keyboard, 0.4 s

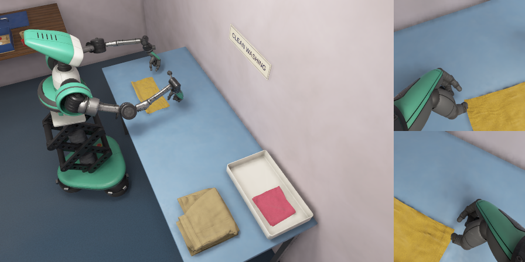R -141 1451 1475, -54 84 7, 76 45 48, 16, tips 15 25 125, 15 69 125, 6 44 74, -10 41 66, -22 40 59. L -291 1453 1785, -19 84 -51, -77 -45 -46, 16, tips 15 -25 124, 15 -69 126, 6 -43 75, -10 -40 66, -21 -39 59. Base. Camera 2320, 2 77 63, 100 -2 0

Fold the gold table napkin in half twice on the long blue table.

R> a6 r13 s3 i2 q9 l9 L> a1 r13 i7 q3 l5
